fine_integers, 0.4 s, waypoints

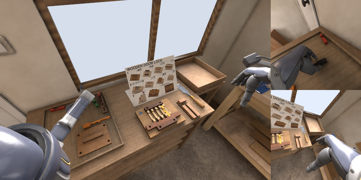R 530 -239 409, 0 0 -100, 100 0 0, 96, tips 15 -12 123, 21 106 124, 4 106 125, -13 107 122, -28 104 102. L 415 580 37, 20 22 -95, 63 -78 -4, 12, tips 15 -28 125, 15 -66 125, 6 -43 74, -10 -40 66, -21 -40 60. Base. Head 20 45. Camera 110 28 730, 66 24 -71, 34 -94 0
52973,-23866,40904,-22208,-22212,20,9600,1497,-1206,12306,2111,10565,12424,396,10632,12532,-1253,10668,12163,-2813,10436,10223,41497,58029,3667,-28076,-9815,-4035,1183,1546,-2763,12456,1530,-6573,12525,585,-4319,7363,-1004,-3990,6601,-2117,-3952,5954,0,0,0,3424,7878

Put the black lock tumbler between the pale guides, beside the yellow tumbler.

52989,-23859,40896,-22204,-22207,30,9600,1492,-1201,12307,2112,10562,12425,393,10631,12533,-1256,10666,12164,-2815,10434,10224,41404,58003,3052,-28071,-9828,-4038,1056,1490,-3069,12455,1521,-6359,12521,571,-4332,7387,-1009,-3983,6602,-2087,-3956,5958,-13,17,4,3419,7877
